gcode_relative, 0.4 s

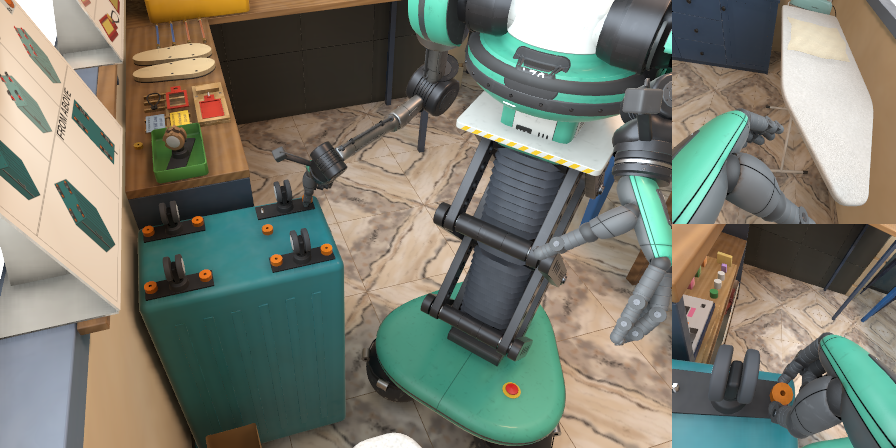R 199 -436 734, 15 -22 -96, -83 -55 0, 10, tips 14 30 124, 15 64 125, 7 45 63, -10 43 56, -22 42 51. L 483 211 1109, 59 -40 -70, -36 -91 21, 96, tips 15 12 123, 21 -106 124, 4 -106 125, -13 -107 122, -28 -104 102. Base. Camera 944 232 1568, -58 -45 -68, -60 80 -2

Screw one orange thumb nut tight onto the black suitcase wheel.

T1 G91 G1 X-0.8 Y-0.5 Z0.0 A0.3 B0.2 C5.7 S11.7
T1 M100 (thumb) -3.6 -14.3 3.0
T1 M100 (index) -1.2 12.3 3.0
